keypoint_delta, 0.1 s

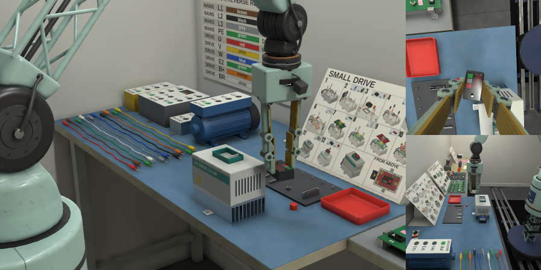R 173 575 1391, 1 100 0, -93 1 -36, 40. Base. Camera 734, -1 34 94, 100 3 0

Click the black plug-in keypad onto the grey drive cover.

R495456504488500501511500495 B500500500
